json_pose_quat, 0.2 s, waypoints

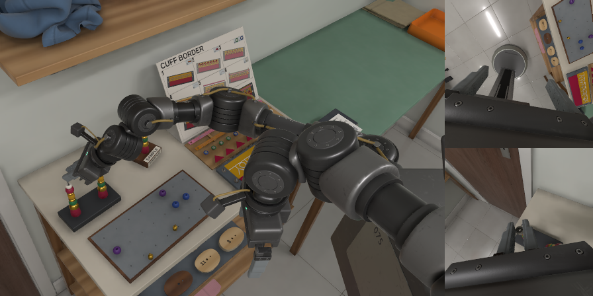R 774 -394 212, 69 -13 -71, -18 -98 0, 15. L 382 -56 446, 0 0 -100, 0 -100 0, 110. Base. Camera 536 291 1060, -15 -67 -73, -99 9 12
{"right": {"position": [0.774, -0.394, 0.212], "rotation": [0.036, 0.920, -0.085, 0.380], "gripper": 0.015}, "left": {"position": [0.382, -0.056, 0.446], "rotation": [0.000, -1.000, 0.000, 0.000], "gripper": 0.110}, "base": [0.000, 0.000, 0.000]}

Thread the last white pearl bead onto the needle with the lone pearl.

{"right": {"position": [0.785, -0.395, 0.205], "rotation": [0.036, 0.920, -0.084, 0.381], "gripper": 0.011}, "left": {"position": [0.383, -0.056, 0.446]}}
